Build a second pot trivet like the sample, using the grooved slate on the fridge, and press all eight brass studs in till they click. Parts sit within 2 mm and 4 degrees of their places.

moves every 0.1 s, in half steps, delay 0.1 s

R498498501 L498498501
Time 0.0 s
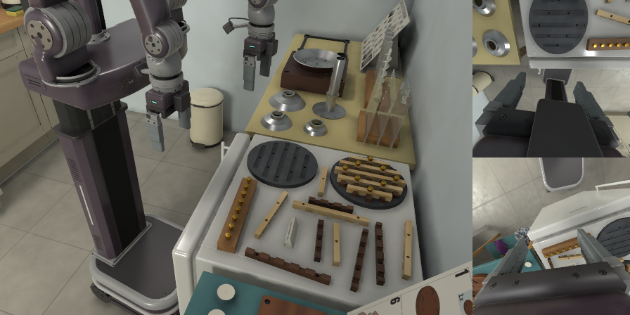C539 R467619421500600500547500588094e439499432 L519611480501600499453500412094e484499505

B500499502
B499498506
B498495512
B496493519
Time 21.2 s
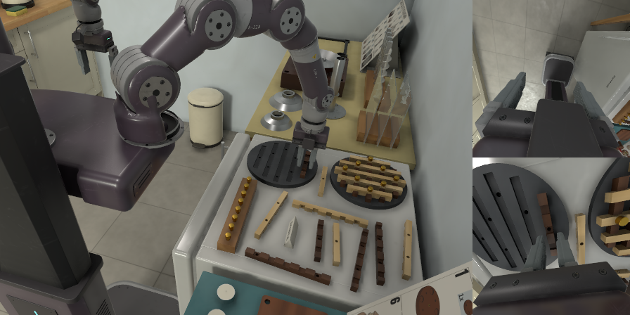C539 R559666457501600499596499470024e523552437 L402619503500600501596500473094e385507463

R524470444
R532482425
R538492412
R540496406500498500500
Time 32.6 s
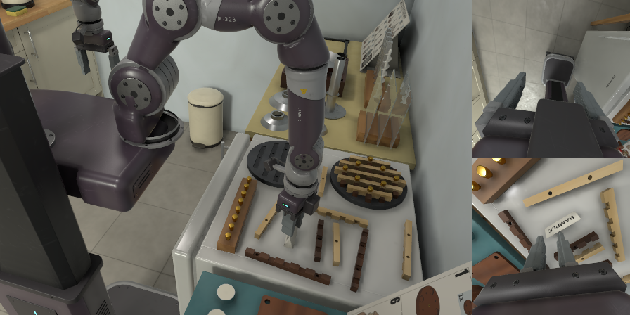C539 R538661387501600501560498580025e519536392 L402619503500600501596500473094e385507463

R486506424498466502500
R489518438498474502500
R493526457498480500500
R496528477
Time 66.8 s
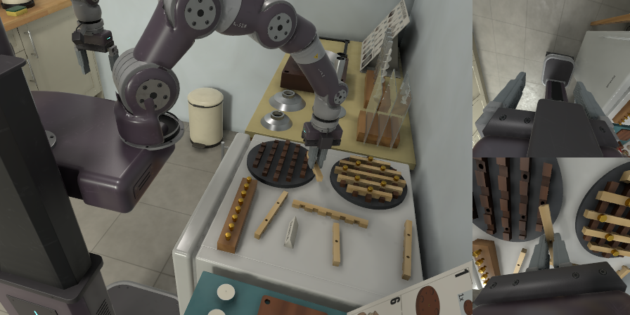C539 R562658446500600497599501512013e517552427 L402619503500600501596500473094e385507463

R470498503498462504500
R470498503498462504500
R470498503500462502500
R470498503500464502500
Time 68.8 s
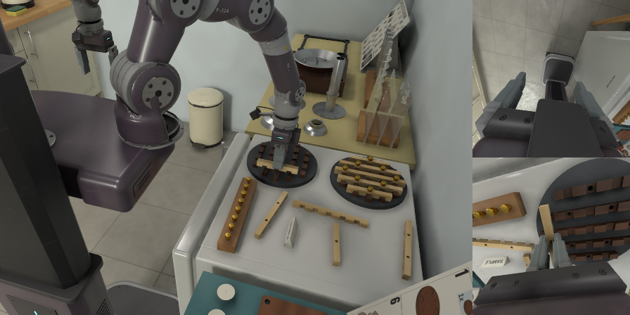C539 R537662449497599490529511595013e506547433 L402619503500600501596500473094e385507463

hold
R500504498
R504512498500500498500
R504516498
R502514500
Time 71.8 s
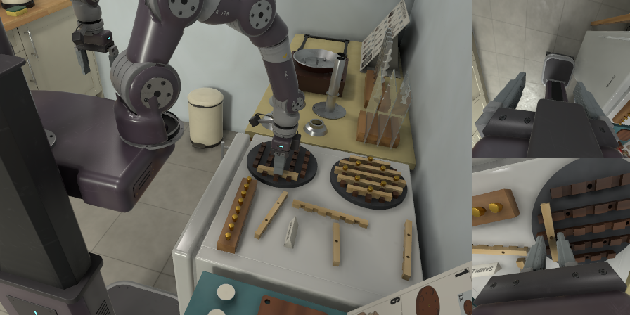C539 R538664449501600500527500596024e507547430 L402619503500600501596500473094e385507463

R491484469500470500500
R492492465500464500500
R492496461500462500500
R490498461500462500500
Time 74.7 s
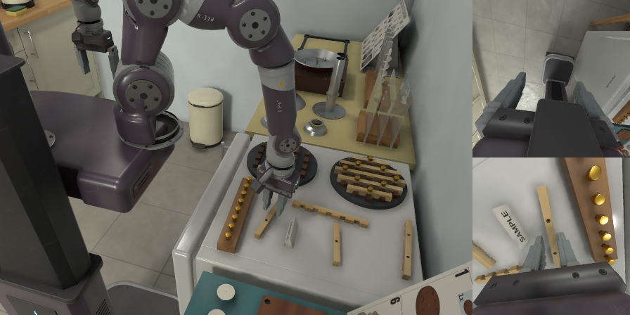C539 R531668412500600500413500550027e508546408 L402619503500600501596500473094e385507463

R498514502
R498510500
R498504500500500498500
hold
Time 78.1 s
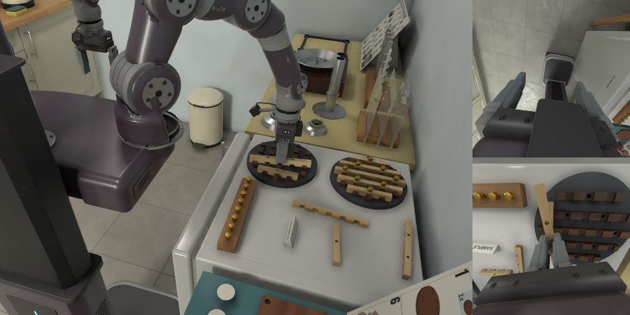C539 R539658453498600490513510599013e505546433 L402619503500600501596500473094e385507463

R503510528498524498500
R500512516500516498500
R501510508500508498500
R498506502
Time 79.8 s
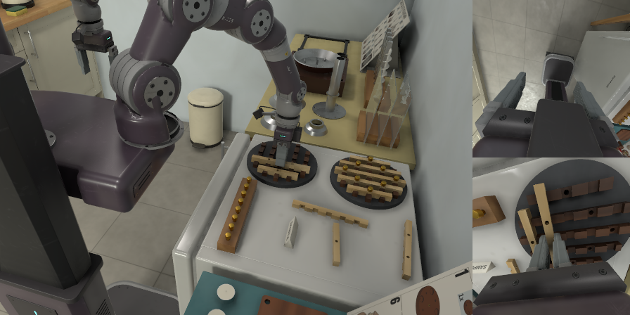C539 R540666458498600490530510595013e507554438 L402619503500600501596500473094e385507463

R500500502506500499500
R498502500508500497500
R498502500508500497500
R500500498508500497500
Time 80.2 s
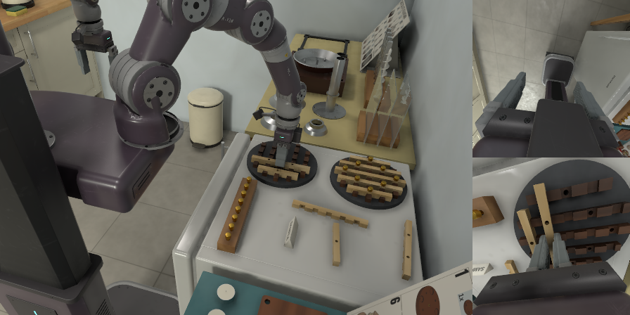C539 R540667459499600493530507595013e507554437 L402619503500600501596500473094e385507463

R500498498508500497500
R498500498508500497500
R498498500
hold
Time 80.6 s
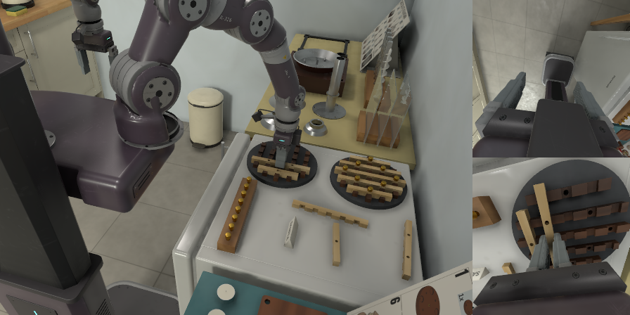C539 R540667459501600499530500595013e507553435 L402619503500600501596500473094e385507463

hold
R498498500502500498511
hold
R498498498500500500500
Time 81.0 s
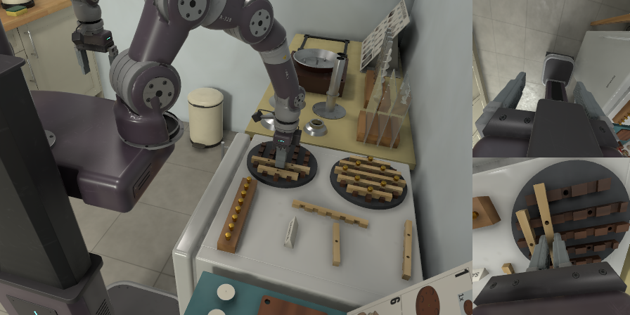C539 R540667459501600500530500595015e507553435 L402619503500600501596500473094e385507463

R498498498
hold
R498488498
R501478494
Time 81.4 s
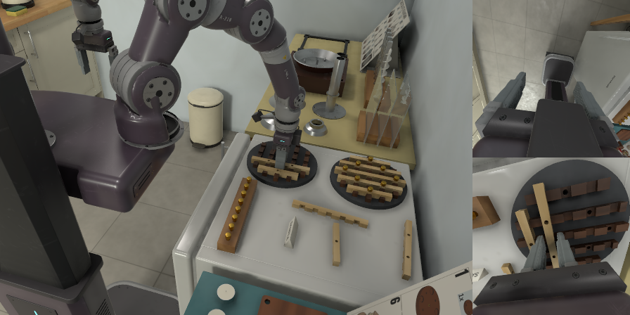C539 R540667459501600500530500595024e507553435 L402619503500600501596500473094e385507463

R508470481
R520468462500502500503
R535476439
R547486423500504500500
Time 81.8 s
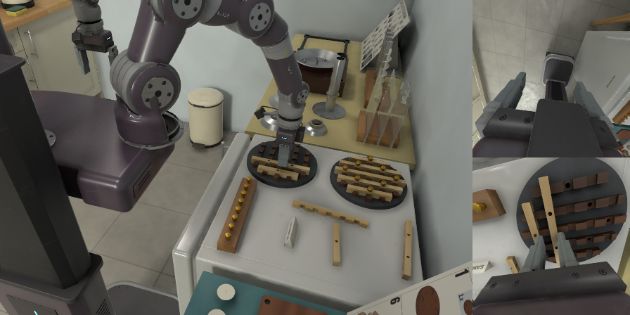C539 R543662455501600500530499595027e507549432 L402619503500600501596500473094e385507463

R554494413500504500500
R556498410500504500500
R558498408500504500500
R556498408498504500500
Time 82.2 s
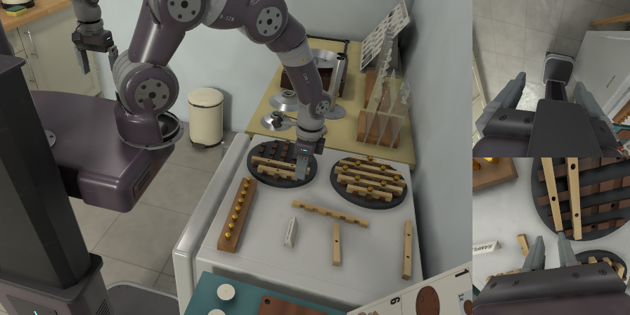C539 R554661438501600501532499595027e513549422 L402619503500600501596500473094e385507463

R554500411498504500500e526522450 Le500500502
R549508417498504500500
R539518434
R527524455498502500500
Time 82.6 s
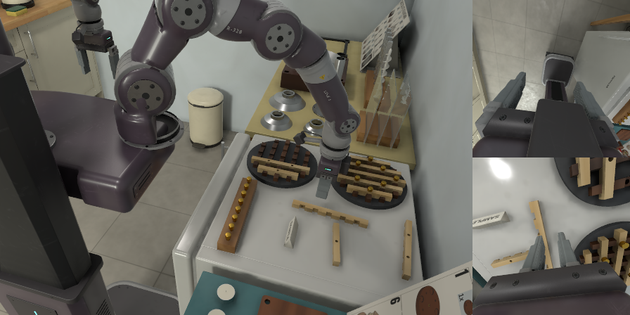C539 R565662420500600501535499594027e519553412 L402619503500600501596500473094e385507464

R513526475
R503522490
R498512498500500498500
hold
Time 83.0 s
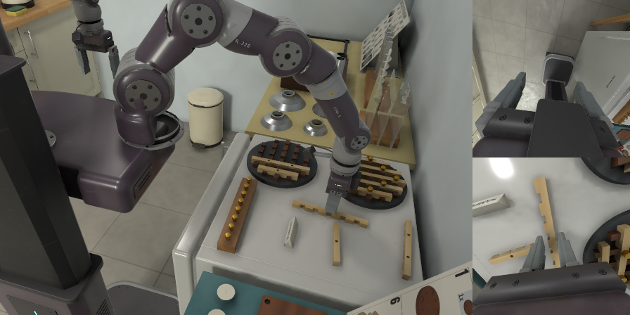C539 R569667414499600500536500593027e523558409 L402619503500600501596500473094e385507464

hold
hold
R490498501500500500505
R481498506
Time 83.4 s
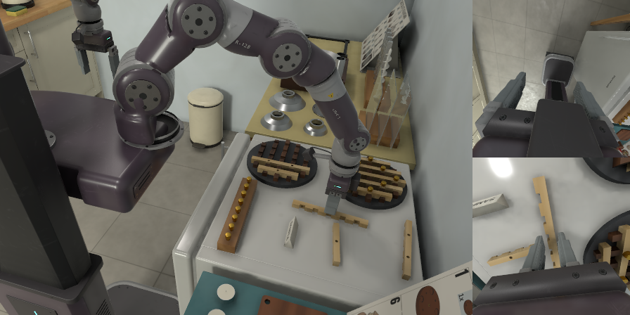C539 R569667414500600500536500593028e523559408 L402619503500600501596500473094e385507464

R467498510
R456498513
R450498517
R450496517
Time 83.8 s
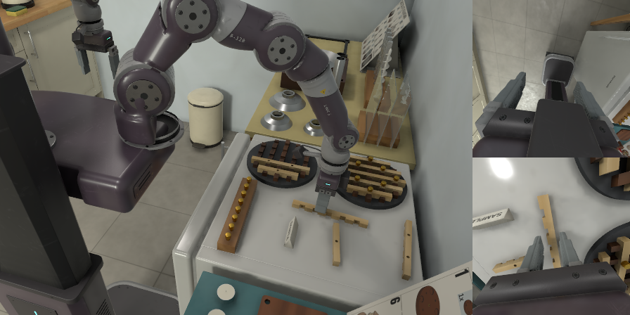C539 R563668416500600500536500593032e520556410 L402619503500600501596500473094e385507464

R460498512500500500500
R475498507
R488498503
hold
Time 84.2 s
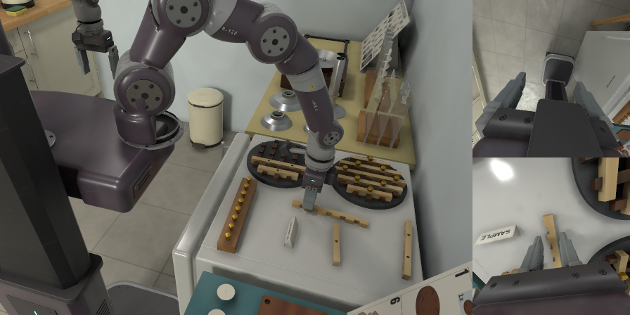C539 R555668419500600500536500593032e517553412 L402619503500600501596500473094e385507464

hold
R496504500
R496510500
R496516500
R498520500
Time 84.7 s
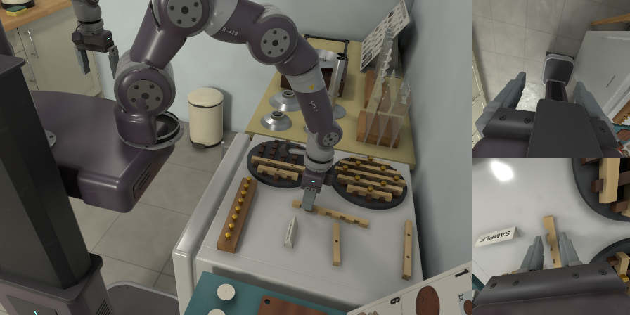C539 R555668419500600500536500593032e517554412 L402619503500600501596500473094e385507464

R498518500
R498510500
R498504498
hold
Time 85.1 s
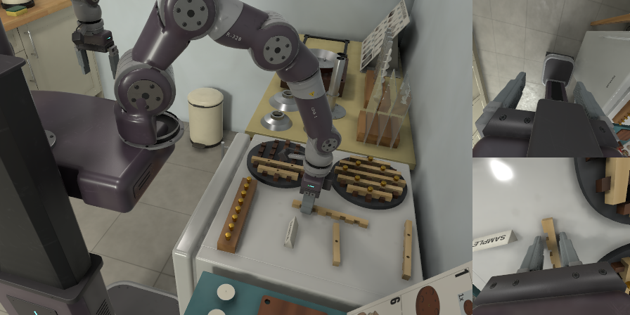C539 R555673419500600500536500593032e518557412 L402619503500600501596500473094e385507464

hold
R498498500500500500468
hold
hold
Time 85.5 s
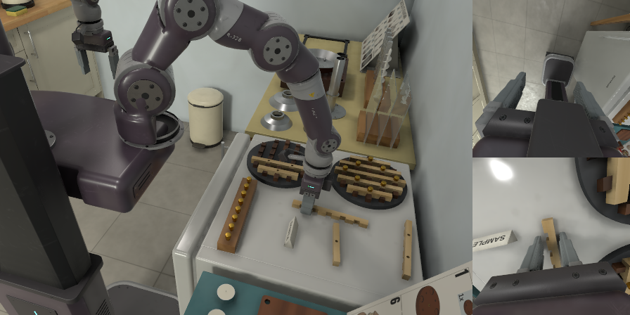C539 R555673419500600500536500593032e518557412 L402619503500600501596500473094e385507464

hold
hold
hold
R496484500
R498468500
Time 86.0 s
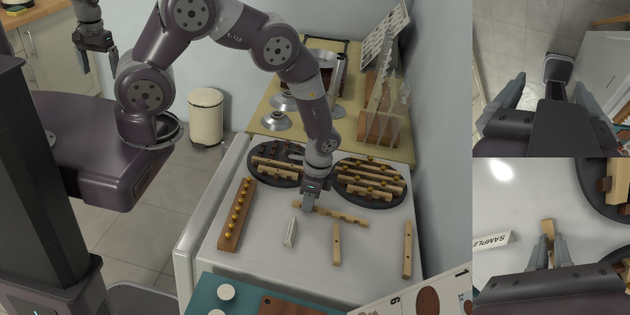C539 R555673419500600500536500593017e518557412 L402619503500600501596500473094e385507464

R498444500
R496428504500500498500
R488430521504504496500
R481444542507508493500
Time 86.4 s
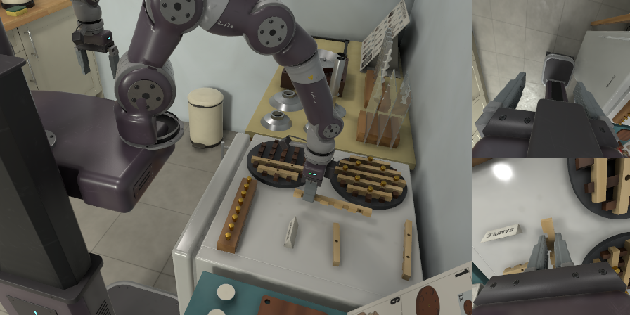C539 R555661420501600500536499593017e515549412 L402619503500600501596500473094e385507464

R471464567511512489500
R462480588516516486500
R457490600520518484500e450488533
R456492604522518482500
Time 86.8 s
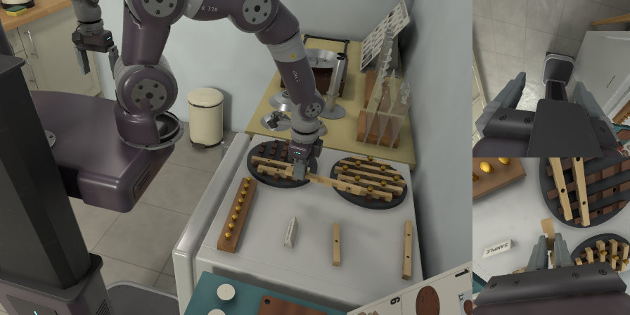C539 R550655433509599507543490590017e507541416 L402619503500600501596500473094e385507464

R454492604522518482500
R454490604524518485500
R456492604524516485500
R456492604524516485500
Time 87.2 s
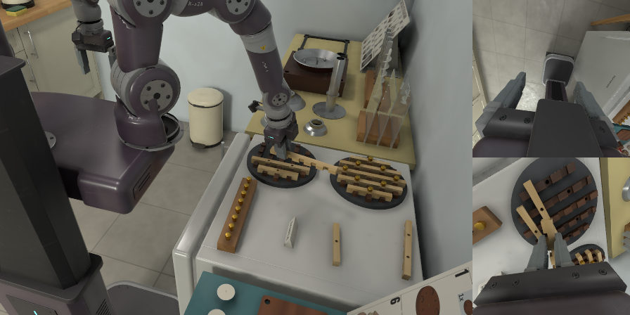C539 R540654457524595521553469579017e497540424 L402619503500600501596500473094e385507463

R456490606526516487500
R456488606526516487500e456516535
R457490602526516487500e465512544
R461492596528514485500e472514553 Le502496502
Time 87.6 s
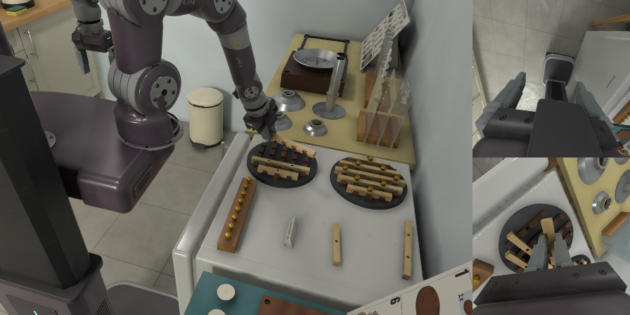C539 R531652478536587533557452566017e488542431 L402619503500600501596500473094e385507463

R470502575528510481500e477526544
R478508550528506479500e477536530 Le498500498
R485516523529502475500e486548521
R491522505527500473500e490558517 Le500500500
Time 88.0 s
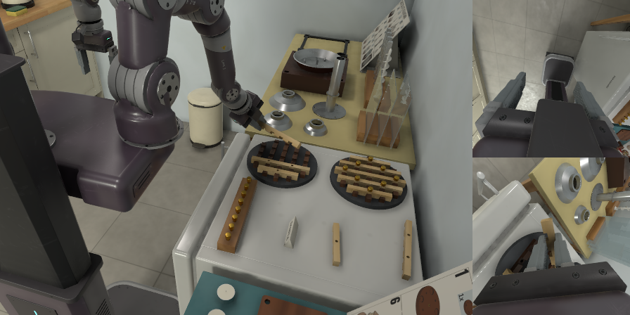C539 R526653491548576543555436553017e483546440 L402619503500600501596500473094e385507463

R494528497527500473500e496566520 Le500500504
R496526496525500473500e497568524 Le501498506
R496526496521500478500e500564522 Le502498504
R496524496514500483500e500554516 Le504500502
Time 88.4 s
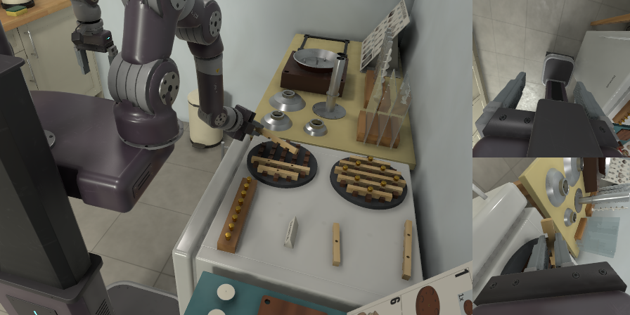C539 R524659492561555557540416537017e481559444 L402619503500600501596500473094e385507464

R496516496e503534512
R498510496502500496500e505518513
hold
hold
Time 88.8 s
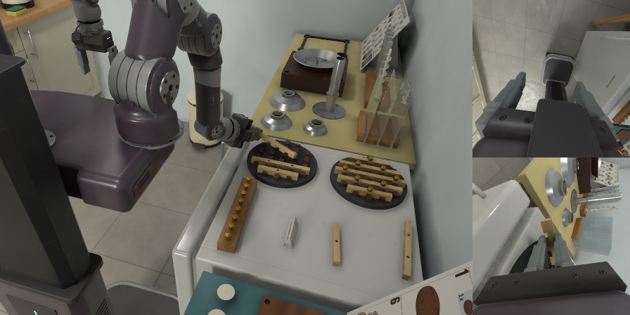C539 R524663492564549559535413533017e482566447 L402619503500600501596500473094e385507464

hold
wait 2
R498502498
R498504498
R498506500e505506511
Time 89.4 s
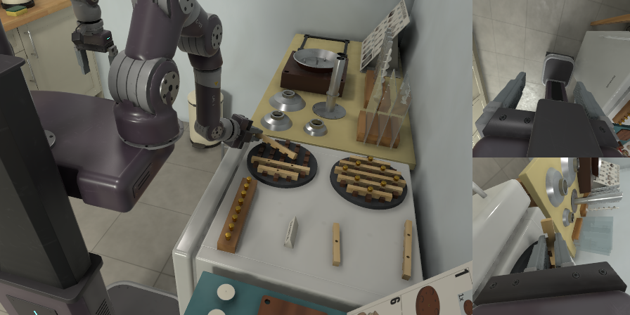C539 R524663492564549559536413533017e482567448 L402619503500600501596500473094e385507464

R498506500e506506515
R498506498
R500506498
R500504498
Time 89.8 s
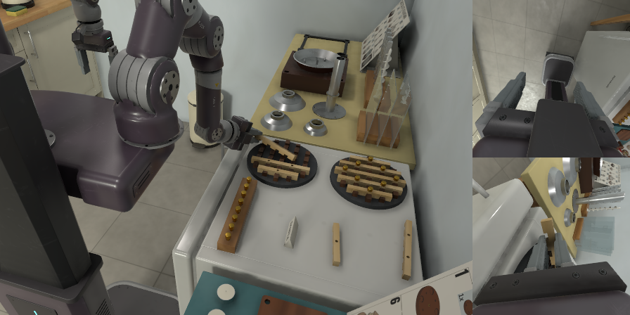C539 R524665492564549559536413533017e483568450 L402619503500600501596500473094e386507464

R498504498
R498498498
hold
hold
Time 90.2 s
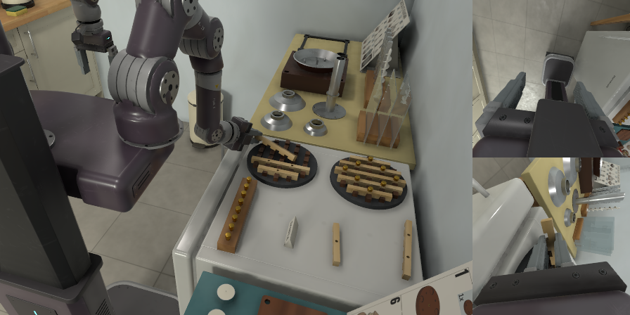C539 R524665492564549559535413533017e483569450 L402619503500600501596500473094e386506464

hold
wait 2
R498498498500500500510
R498498498500500500507
hold
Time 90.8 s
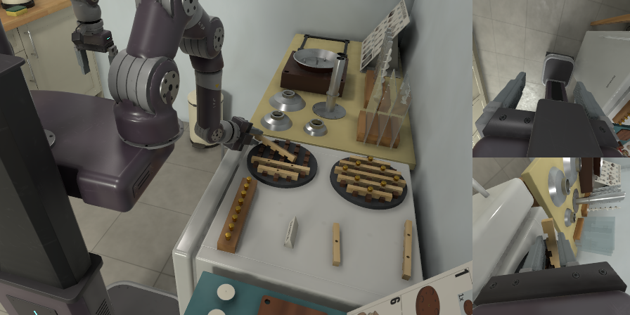C539 R524665492564549559536413533027e483569450 L402619503500600501596500473094e385507464

hold
R498498498
R494496495
R491492491
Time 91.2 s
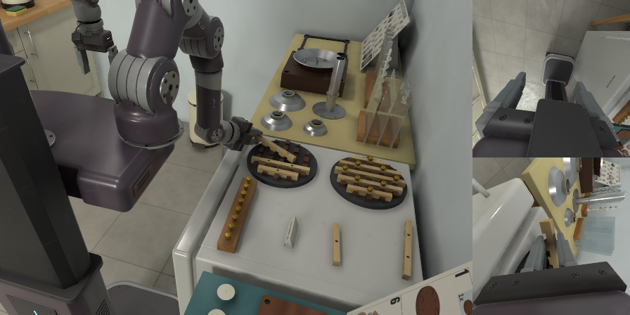C539 R524665492564549559536413533024e483569450 L402619503500600501596500473094e386507464

R487488487
R486486484
R484486484
R483484486e493486505 Le500500500
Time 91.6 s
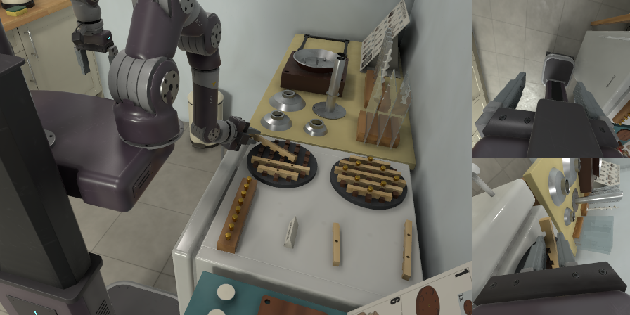C539 R521663489564549559536413533024e481567449 L402619503500600501596500473094e386507464

R485472488e497474508 Le500502500
R491460491
R496454496
R498458498
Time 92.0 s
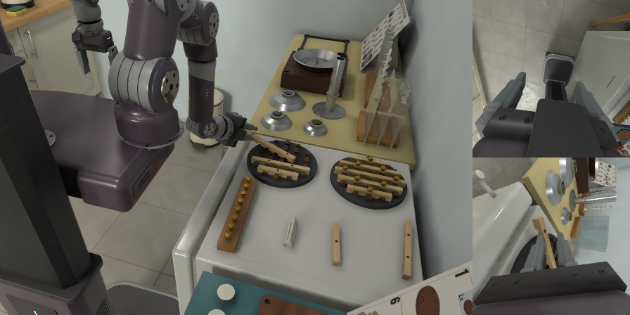C539 R519657487564549559536413533024e480561450 L402619503500600501596500473094e385507464

R500474498
hold
R500498500
hold
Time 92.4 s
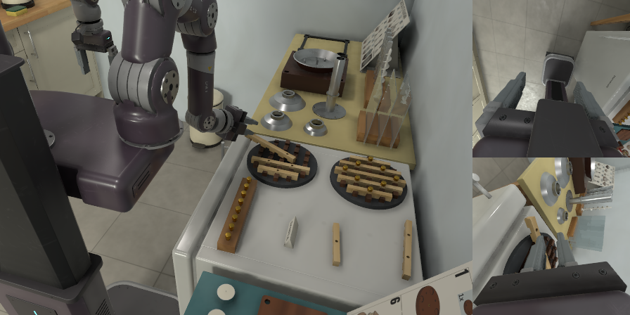C539 R519653487564549559536413533024e479556448 L402619503500600501596500473094e385507464

R498498498500500500503
R500498498498500504500
R500498498493498509500
R502500500488498517500
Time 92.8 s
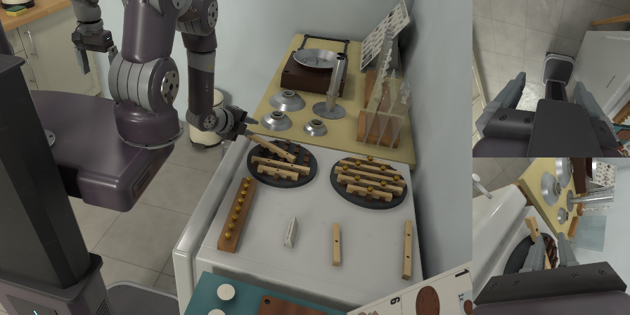C539 R519653487563551559537414535027e480555448 L402619503500600501596500473094e385507464

R502500500483498524500
R502500498479498530500
R502500498476498532500
R502498498476498532500
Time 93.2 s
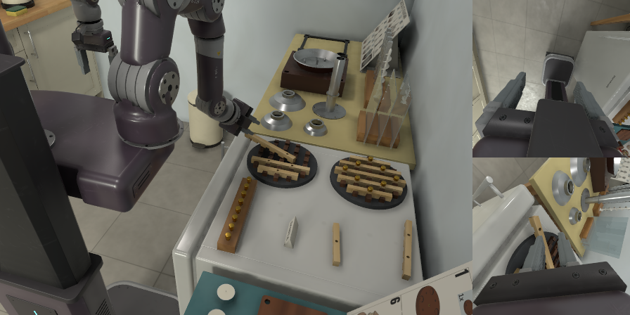C539 R520653487552568552551427546027e483547446 L402619503500600501596500473094e385507464

R502498498476498532500
R502498498476498532500
R500498498476496532500
R498498498476496534500
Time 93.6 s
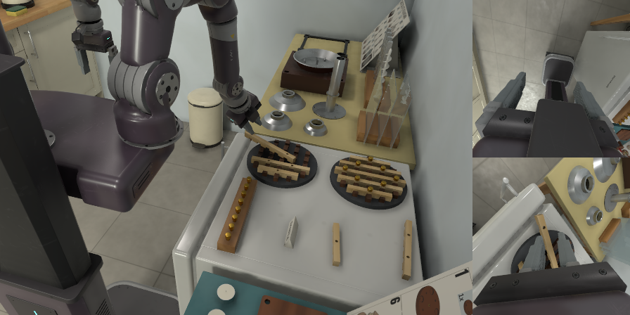C539 R520653487534586539564449557027e487539445 L402619503500600501596500473094e385507464

R500496496476498532500e510504483 Le500500502
R500494496476498532500
R498494496476496532500
R498496496476496532500
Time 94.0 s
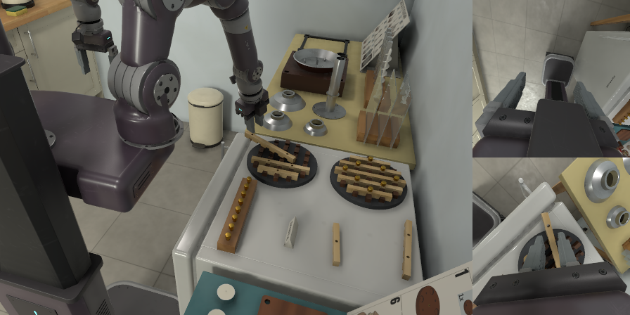C539 R521653487513596524571474565027e490539442 L402619503500600501596500473094e385507464

R507500493479498530500
R520510484481496522500
R533520475485494512500
R541528470488494501500
